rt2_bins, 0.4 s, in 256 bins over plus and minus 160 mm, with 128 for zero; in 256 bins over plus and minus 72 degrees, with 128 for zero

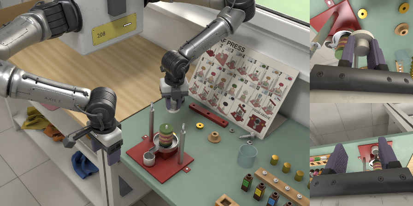R 471 -341 246, 0 0 -100, -100 0 0, 60. L 384 24 176, 0 1 -100, 56 83 1, 27. Base. Camera 1067 -728 994, -56 54 -63, 68 73 2

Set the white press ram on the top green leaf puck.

0 128 128 128 128 128 128 91 155 81 131 127 128 79 197 128 128 128
